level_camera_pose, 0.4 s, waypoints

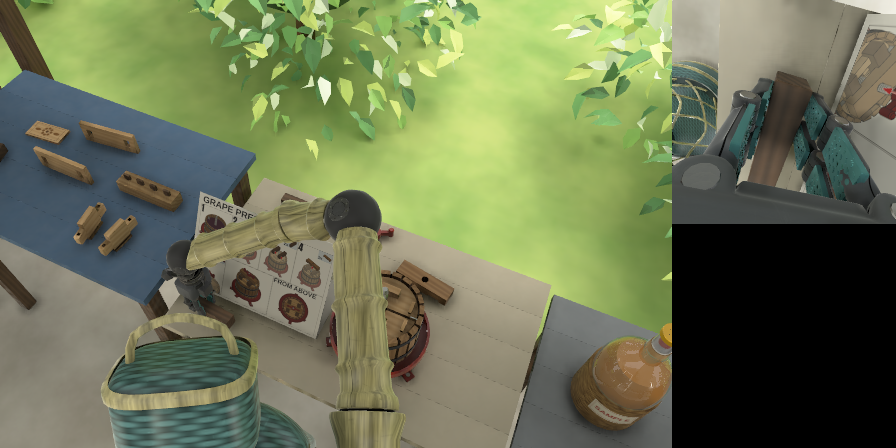R -371 1402 749, -1 100 0, 50 1 87, 32. Base. Camera 2207, 0 81 59, 100 0 0
R407850437499600500550501587032 B500500500

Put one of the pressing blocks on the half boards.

R436830436498600500577501564000
